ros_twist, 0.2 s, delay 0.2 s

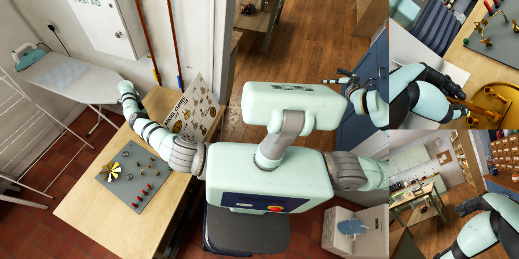R 438 -324 1301, 71 60 -37, 65 -76 3, 81, tips 13 -10 103, 18 89 104, 3 90 105. L 383 551 998, 1 -1 -100, 61 79 0, 4, tips 13 -30 105, 20 -47 105, 5 -46 105. Base. Camera -234 143 1871, 54 11 -83, 11 -99 -6

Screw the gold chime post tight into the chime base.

right_twist: {linear: {x: 0.000, y: 0.000, z: 0.000}, angular: {x: 0.00, y: 0.00, z: 0.00}}
right_gripper: {position: 0.081}
right_thumb: {thumb_x: 0.000, thumb_y: 0.000, thumb_z: 0.000}
right_index: {index_x: 0.000, index_y: 0.000, index_z: 0.000}
right_middle: {middle_x: 0.000, middle_y: 0.000, middle_z: 0.000}
left_twist: {linear: {x: 0.002, y: -0.001, z: -0.002}, angular: {x: 0.01, y: 0.00, z: 0.94}}
left_gripper: {position: 0.000}
left_thumb: {thumb_x: 0.000, thumb_y: 0.022, thumb_z: 0.009}
left_index: {index_x: 0.001, index_y: -0.009, index_z: 0.003}
left_middle: {middle_x: 0.001, middle_y: -0.007, middle_z: 0.003}
cmd_vel: {linear: {x: 0.000, y: 0.000}, angular: {z: 0.00}}
